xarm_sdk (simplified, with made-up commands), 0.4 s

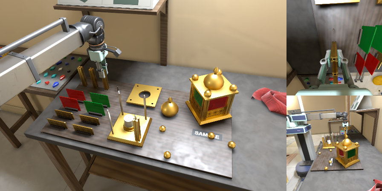R 191 806 109, 0 0 -100, 0 -100 0, 17. Camera 628 131 659, -26 70 -67, 95 30 -6
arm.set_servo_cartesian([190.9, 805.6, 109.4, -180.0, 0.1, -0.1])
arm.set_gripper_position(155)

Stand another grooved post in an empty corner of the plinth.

arm.set_servo_cartesian([191.0, 805.8, 143.1, -179.9, 0.1, -0.1])
arm.set_gripper_position(0)
